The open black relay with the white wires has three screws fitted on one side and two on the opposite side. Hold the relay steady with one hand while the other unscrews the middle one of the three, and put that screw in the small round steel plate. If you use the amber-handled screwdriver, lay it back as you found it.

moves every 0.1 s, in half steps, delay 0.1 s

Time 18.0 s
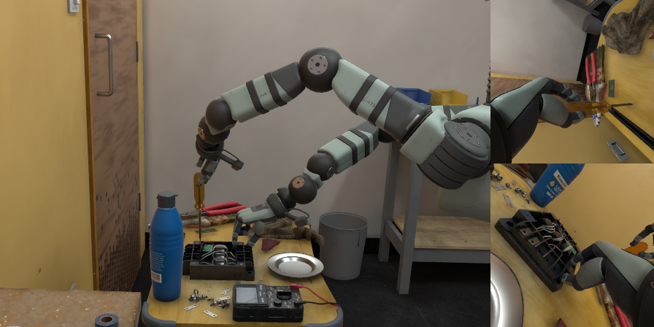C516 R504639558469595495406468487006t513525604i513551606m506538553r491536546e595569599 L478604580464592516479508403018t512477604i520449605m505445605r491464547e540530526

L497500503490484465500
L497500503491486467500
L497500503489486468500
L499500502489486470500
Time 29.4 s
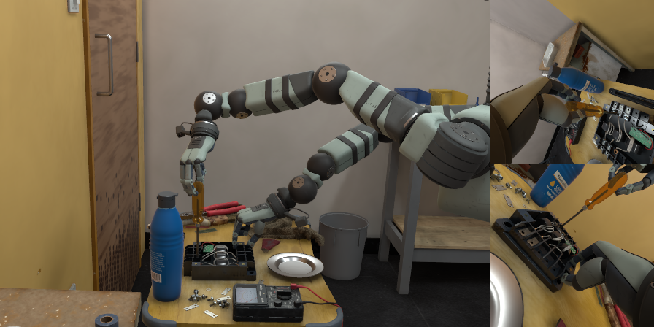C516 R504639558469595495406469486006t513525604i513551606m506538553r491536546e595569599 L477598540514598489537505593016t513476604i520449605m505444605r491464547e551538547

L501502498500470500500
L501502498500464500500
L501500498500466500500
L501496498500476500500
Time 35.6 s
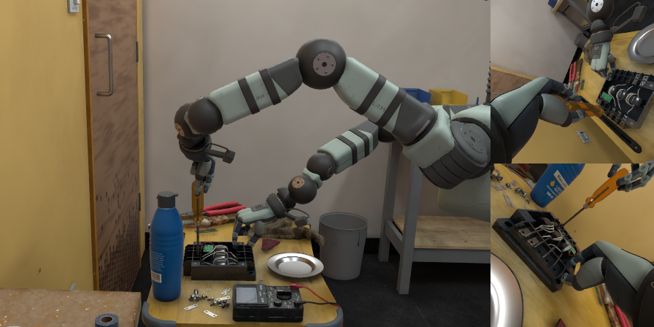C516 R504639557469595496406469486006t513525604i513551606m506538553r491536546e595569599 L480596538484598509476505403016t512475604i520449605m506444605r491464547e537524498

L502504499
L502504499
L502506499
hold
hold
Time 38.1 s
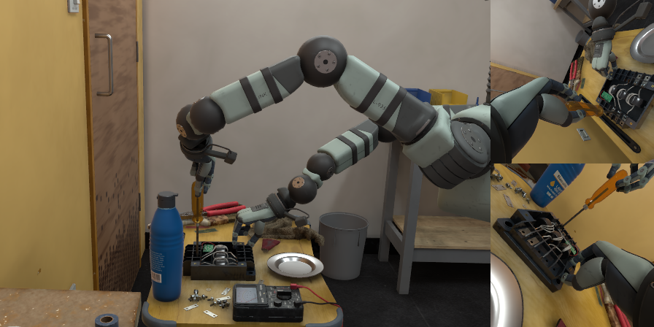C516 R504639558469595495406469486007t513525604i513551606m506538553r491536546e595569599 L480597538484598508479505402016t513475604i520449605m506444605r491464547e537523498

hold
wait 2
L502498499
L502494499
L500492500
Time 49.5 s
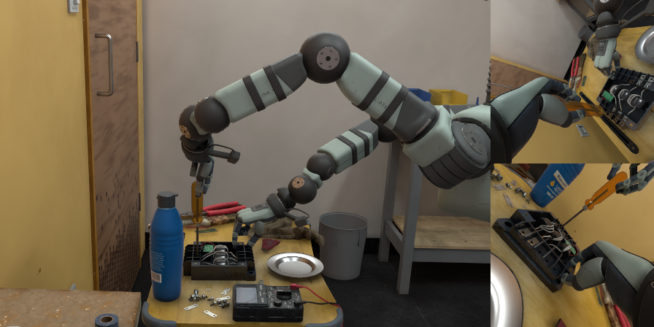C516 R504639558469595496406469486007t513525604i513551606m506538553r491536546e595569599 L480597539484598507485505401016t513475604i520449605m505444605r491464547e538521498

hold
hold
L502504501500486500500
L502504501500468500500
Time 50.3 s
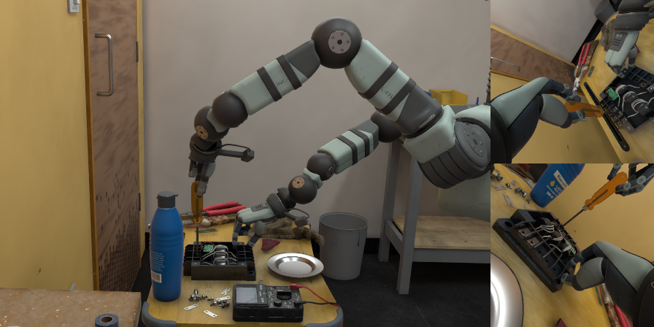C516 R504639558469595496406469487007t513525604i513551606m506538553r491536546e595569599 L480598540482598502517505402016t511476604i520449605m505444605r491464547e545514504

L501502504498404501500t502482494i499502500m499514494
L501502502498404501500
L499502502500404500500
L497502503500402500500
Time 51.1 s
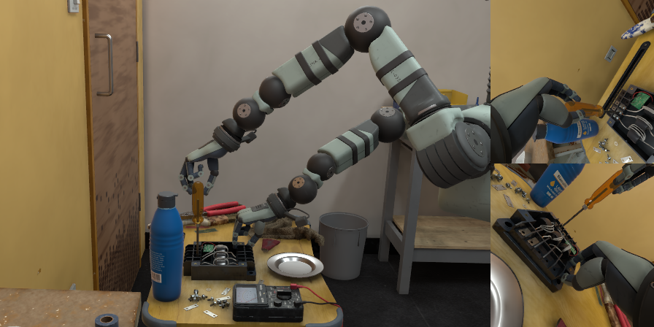C516 R504639558469595495406469487007t513525604i513551606m506538553r491536546e595569599 L479598541495598483600504494016t512475604i520449605m504444605r491464547e564510534

L496502499501402502500
L498502499500402500500
L497502497498402501500
L497502497498402501500
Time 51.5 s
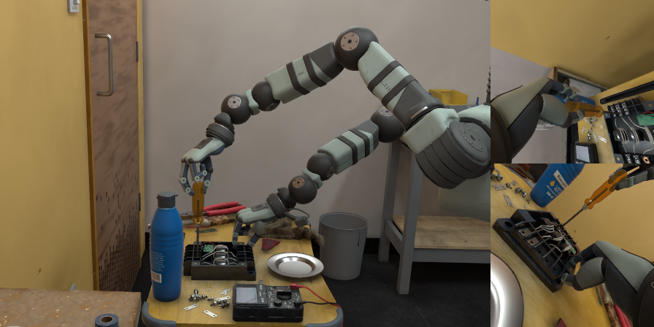C516 R504639558469595495406469487007t513525604i513551606m506538553r491536546e595569599 L478598540506598484582504557016t512475604i520449605m504444605r491464547e560521543

L499502496500408500500
L501502496500416500500t500483495i499504499
L503502497498432501500
L504500499498450501500
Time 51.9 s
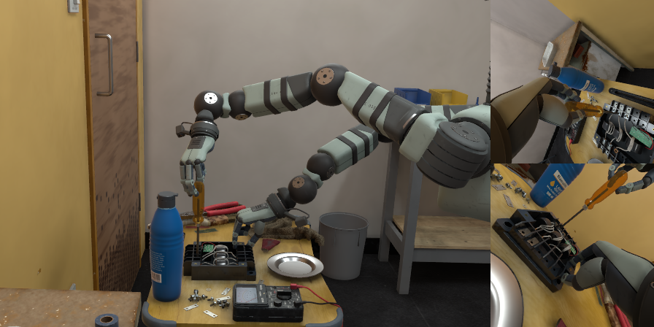C516 R504639558469595495406469486007t513525604i513551606m506538553r491536546e595569599 L477598540515598491530504595016t512475604i520449605m504444605r491464547e549541546

L504496499500472500500
L503490497
L504482499
L504478499498502501500
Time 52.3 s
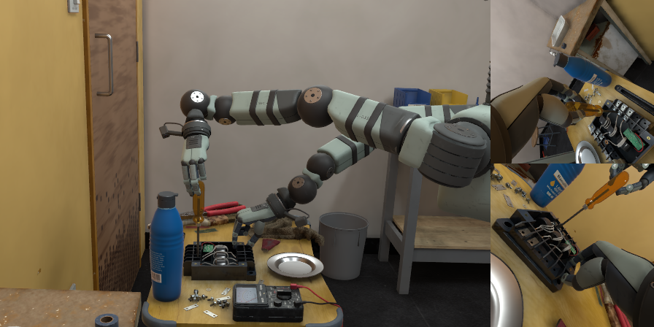C516 R504639558469595496406469486007t513525604i513551606m506538553r491536546e595569599 L477597540517598495508504600016t512475604i519449605m504444605r491464547e543550544

L504482501500518500500
L504488501500538500500
L507492502501564502500
L507494502500586500500e563390503
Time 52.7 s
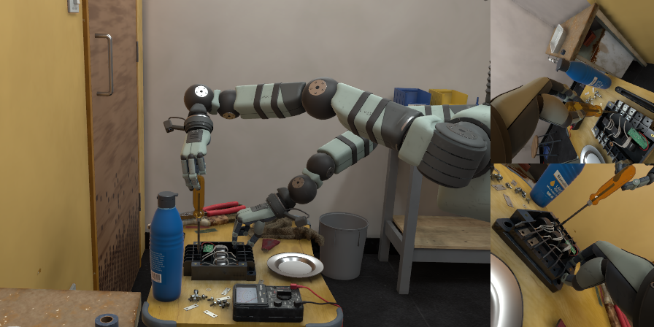C516 R504639558469595496406469486007t513525604i513551606m506538553r491536546e595569599 L477594540516598492521504598016t512475604i519449605m504444605r491464547e547544546

L509494504500606500500
L509498504500614500500
L509500504501618502500
L509500502500620500500
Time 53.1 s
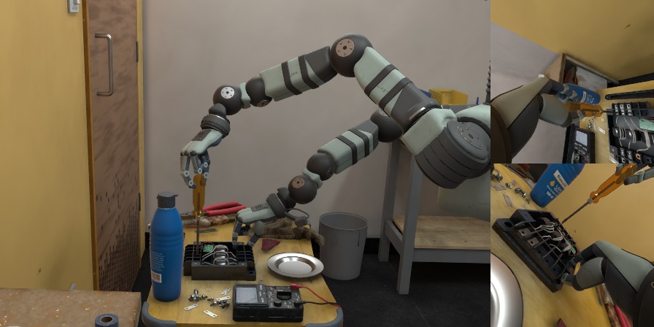C516 R504639558469595496406469486007t513525604i513551606m506538553r491536546e595569599 L478593540508598483580504560016t512475604i519449605m504444605r491464547e560520543

L510500499502620499500t499483494m501514494
L509500495502618499500
L507500496502618499500
L505500495502618499500
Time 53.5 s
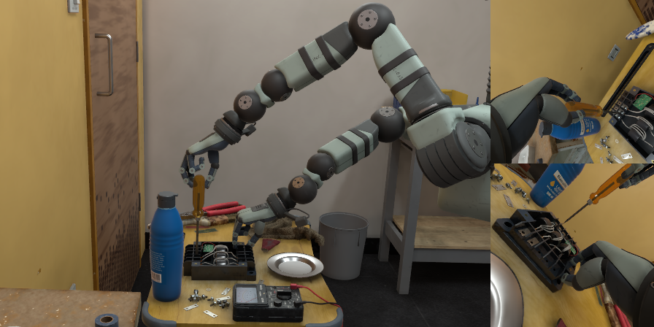C516 R504639558469595495406469486007t513525604i513551606m506538553r491536546e595569599 L480594541493598484598504479016t512475604i519449605m505444605r491464547e565506529

L504500493502620499500
L502498491502618501500
L502498491502612501500
L500502492500602500500
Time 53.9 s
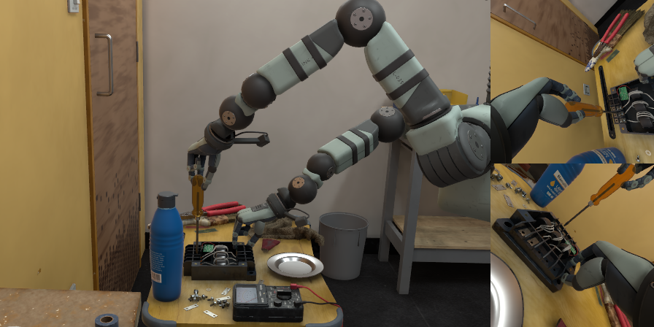C516 R504639557469595496406469487007t513525604i513551606m506538553r491536546e595569599 L480593540483598496550505413016t511476604i519449605m505444605r491464547e553506508

L500504492498584501500
L500506494500564500500
L503506497500536500500
L501508498
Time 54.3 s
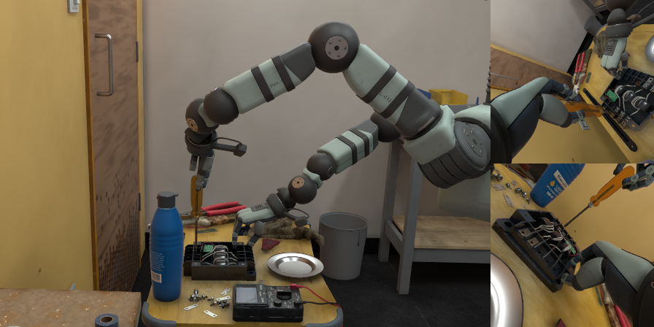C516 R504639557469595495406469486007t513525604i513551606m506538553r491536546e595569599 L480594539483598507490505401016t511476604i519449605m505444605r491464547e541518497

hold
hold
hold
L506500498500490500500
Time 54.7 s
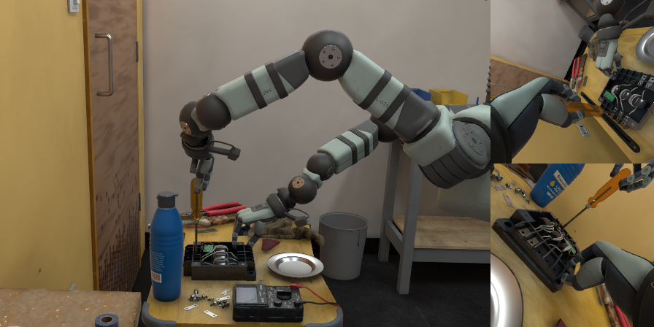C516 R504639557469595495406469486007t513525604i513551606m506538553r491536546e595569599 L480595539483598507485505401016t511476604i519449605m505444605r491464547e539520497

L509504495500484500500t501482494
L510504497500486500500
L506506498
L502508499
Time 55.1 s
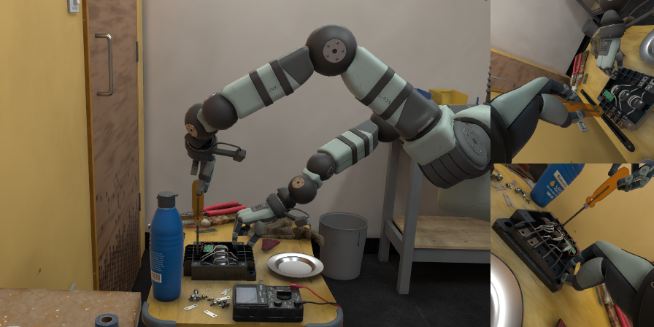C516 R504639558469595495406469487007t513525604i513551606m506538553r491536546e595569599 L481596538483598506493505400016t511476604i519449605m505444605r491464547e541518498

L502510499
L502508499
L502508499
L502508499
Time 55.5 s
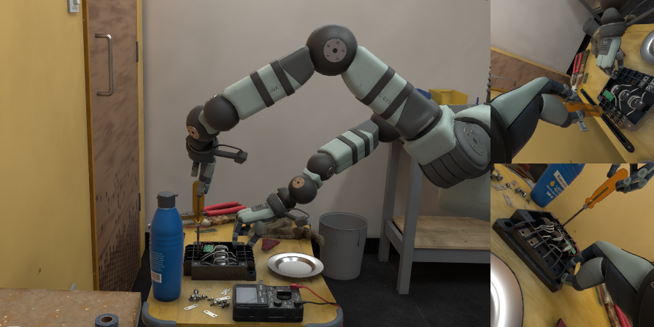C516 R504639558469595496406469487007t513525604i513551606m506538553r491536546e595569599 L481597538483598506493505400016t511475604i519449605m505444605r491464547e541518498

hold
hold
L502508499499486498500
L502506501499470498500t502482494
L503506503498452499500
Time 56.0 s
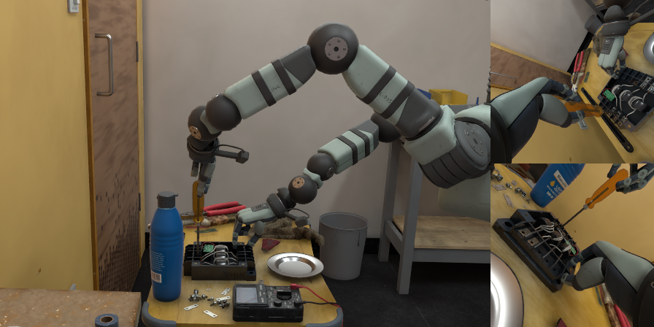C516 R504639558469595496406469487007t513525604i513551606m506538553r491536546e595569599 L481597539482598506496506400016t511475604i519449605m505444605r491464547e541517498

L504506505498436501500
L504506507498422501500
L504506507498410499500
L502506506498408499500
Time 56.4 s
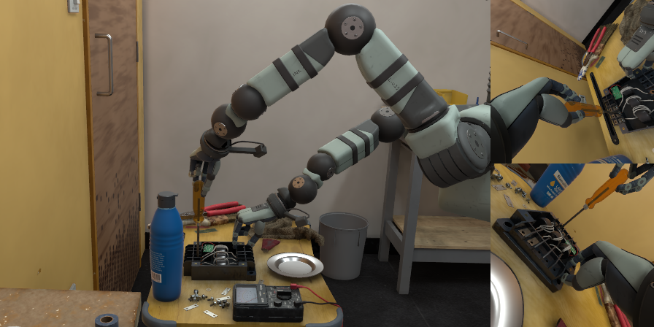C516 R504639558469595496406469487007t513525604i513551606m506538553r491536546e595569599 L481597540482598497545505411016t511475604i519449605m505444605r491464547e550509506

L500506506498406501500
L496504507501408502500
L496502507501406502500
L495502505498406501500
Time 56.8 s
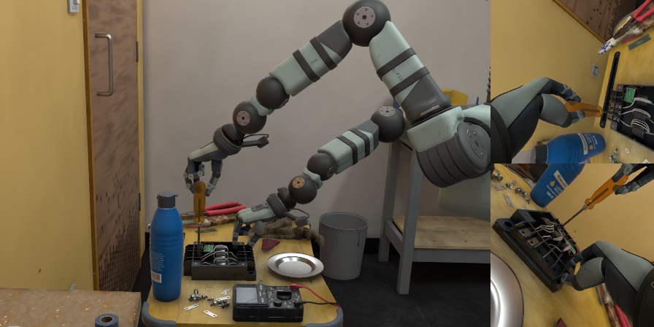C516 R504639558469595495406469487007t513525604i513551606m506538553r491536546e595569599 L481597541489598487590505457016t511476604i519449605m505444605r491464547e560506522

L495502504498406501500
L493502504498406501500t503482494
L492502502501406502500
L494502502501406502500
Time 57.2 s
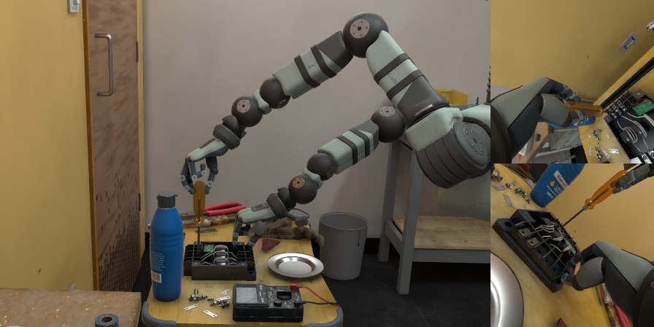C516 R504639558469595495406469487007t513525604i513551606m506538553r491536546e595569599 L479598542500598482598504521016t512476604i519449605m505444605r491464547e563512537

L494502500498406501500
L493502498498406501500
L495502495500406500500
L496502495500410500500
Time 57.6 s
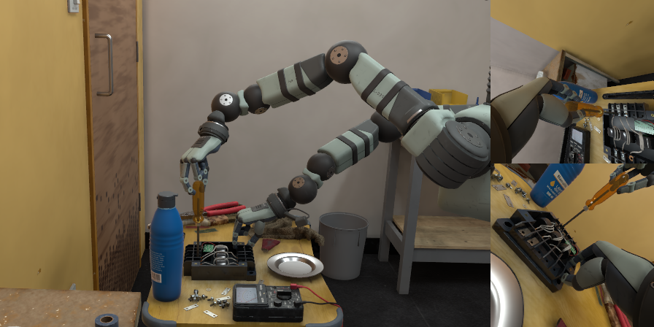C516 R504639558469595495406469486007t513525604i513551606m506538553r491536546e595569599 L478598541510598486564505577016t513475604i520449605m505444605r491464547e557526545

L497502497500416500500
L499502498500436500500
L501502498500454500500
L505496496498474501500
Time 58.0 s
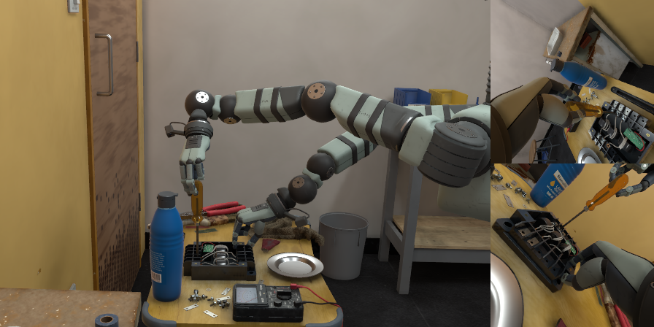C516 R504639558469595496406469486007t513525604i513551606m506538553r491536546e595569599 L476598541516598493517504599016t513475604i520449605m505444605r491464547e546548546

L506490498
L504484501500498500500
L504480501500502500500
L504482501500518500500t499482494m499513495
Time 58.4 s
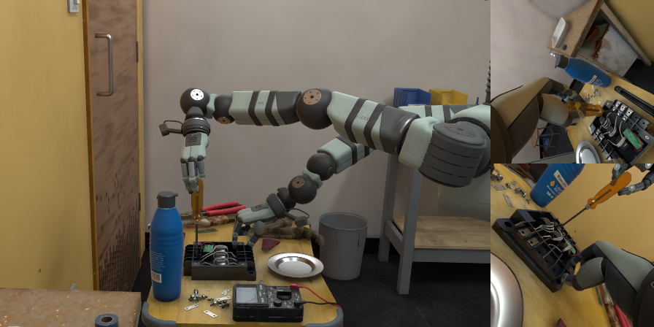C516 R504639558469595495406469486007t513525604i513551606m506538553r491536546e595569599 L477596541517598494509505599016t514475604i520449605m505445605r491464547e543551544

L505486503500538500500
L507492504502562499500
L509494502500584500500
L513496503498600501500e564376482
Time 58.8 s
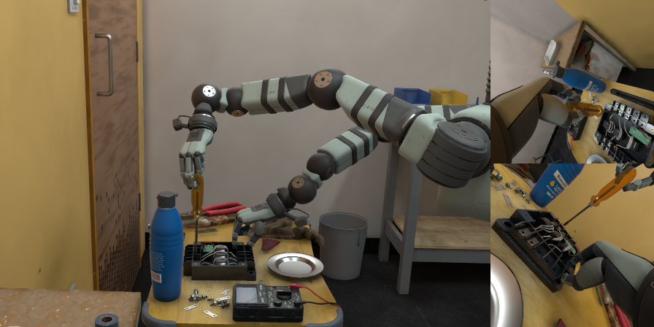C516 R504639558469595495406469486007t513525604i513551606m506538553r491536546e595569599 L477594541514598490541504591016t513475604i520449605m504445605r491464547e549541547

L514498504498608501500e563384466
L513500503500612500500e552402454
L513500501502614499500e538418442
L514500498502614499500
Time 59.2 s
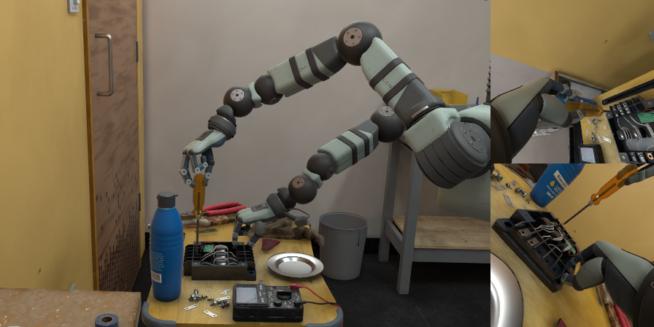C516 R504639558469595495406469487007t513525604i513551606m506538553r491536546e595569599 L479594542502598482593504536016t513475604i519449605m504445605r491464547e562516540

L513500494502614499500
L510500493502614499500
L508498492502614499500
L506498490502616499500
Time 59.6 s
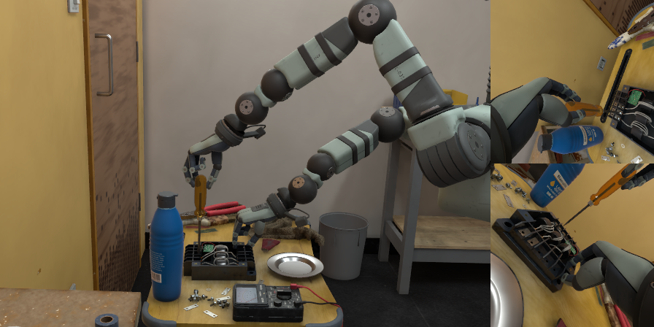C516 R504639558469595496406469486007t513525604i513551606m506538553r491536546e595569599 L481594541489598486590504456016t513475604i519449605m504445605r491464547e563504524

L503500489502616499500
L501500487502610501500
L499500488500602500500t499483494i500505498
L499502490500584500500
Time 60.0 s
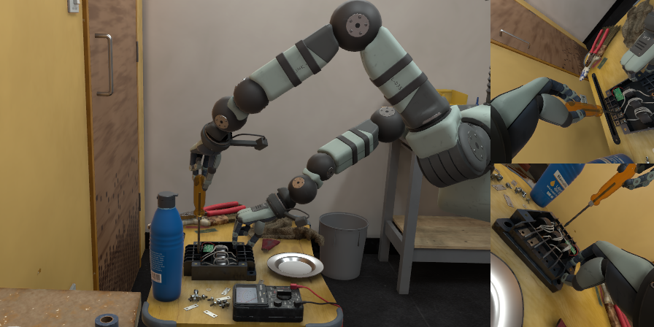C516 R504639557469595496406469486007t513525604i513551606m506538553r491536546e595569599 L481593539482598500531506405016t513475604i520449605m504445605r491464547e552507503

L500504494500564500500
L501508496500536500500
L501508498i499503499
hold
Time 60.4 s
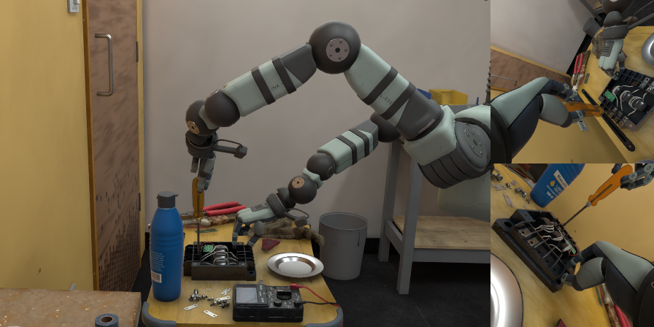C516 R504639557469595496406469486007t513525604i513551606m506538553r491536546e595569599 L481595538483598506493505400015t512475604i520450605m504444605r491464547e542517496

hold
hold
L499502498500514500500
L497504497500528500500
L497506497500522500500
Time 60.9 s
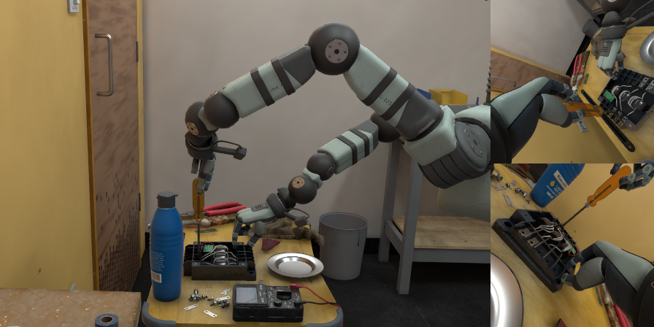C516 R504639558469595495406469486007t513525604i513551606m506538553r491536546e595569599 L481595538483598507490505401016t512475604i520450605m504444605r491464547e541518495

L500506500
L504506501500502500500
L504508501500498500500
L502508501500486500500
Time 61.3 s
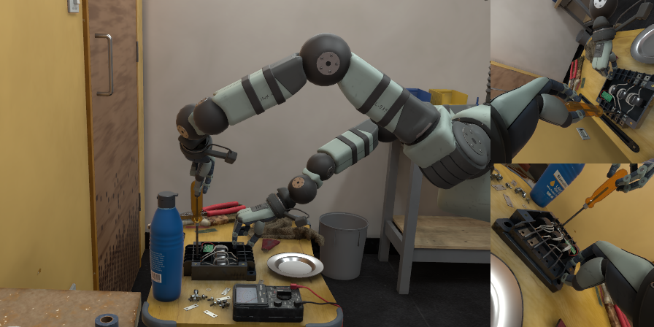C516 R504639558469595495406469487007t513525604i513551606m506538553r491536546e595569599 L480597538484598508480505402016t512475604i520450605m504444605r491464547e538522494

L502508501500470500500
L505508503498450501500
L505508503498434499500
L505508503498420499500
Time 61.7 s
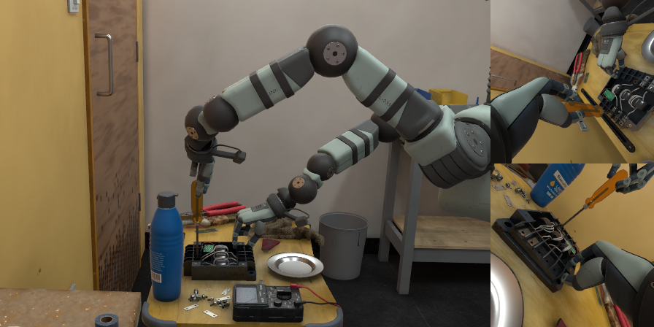C516 R504639558469595496406469487007t513525604i513551606m506538553r491536546e595569599 L480597539482598506499506400015t511475604i520450605m504444605r491464547e542517497

L503508503498410501500
L503508503498404501500
L501506504498404501500
L499506504500406500500
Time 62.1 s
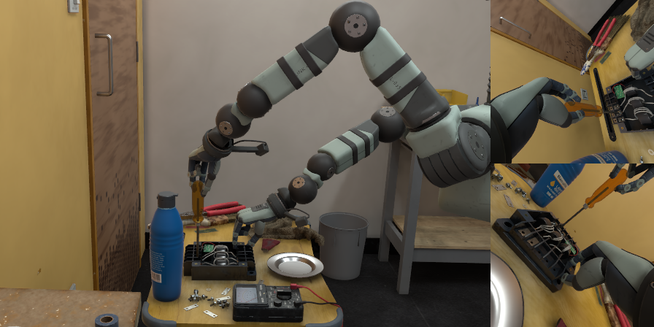C516 R504639558469595496406469487007t513525604i513551606m506538553r491536546e595569599 L481597540483598494556505417015t511475604i520450605m504444605r491464547e553507507

L499506504500404500500
L497506505498404501500
L497506505498404501500
L497506503500404500500
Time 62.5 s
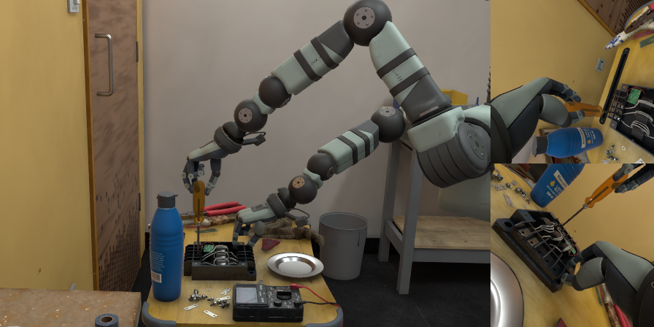C516 R504639558469595496406469487007t513525604i513551606m506538553r491536546e595569599 L480597540490598485595505470015t511475604i520450605m504444605r491464547e561506524

L496506501500402500500
L494506502498404501500
L494506502498406501500
L496506499500406500500
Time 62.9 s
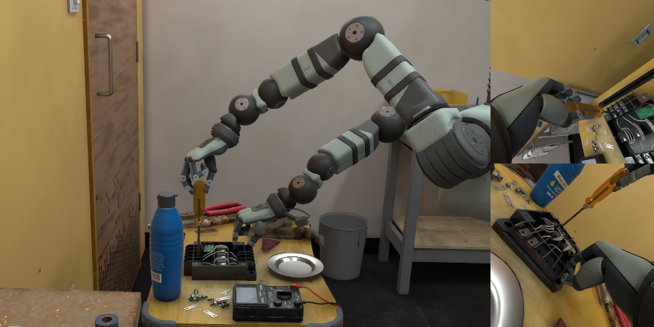C516 R504639558469595496406469487007t513525604i513551606m506538553r491536546e595569599 L479597541502598483593504536015t511475604i520450605m504444605r491464547e561515538

L497506497500404500500
L496506495500408500500
L497506497500416500500
L499506498498432501500
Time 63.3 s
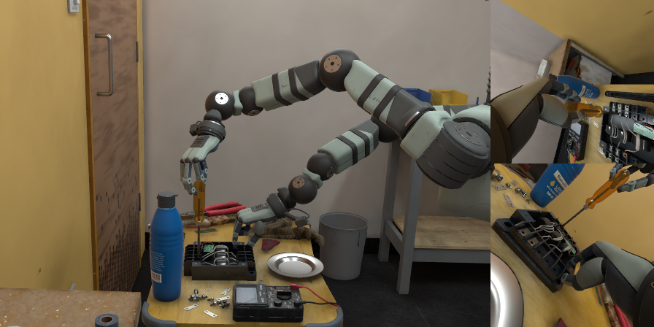C516 R504639558469595496406469486007t513525604i513551606m506538553r491536546e595569599 L478597540513598488551504586015t511475604i520450605m504444605r491464547e552534546

L502504499498452501500
L504500499500474500500
L504494499500490500500t502483494m501514494
L504486499
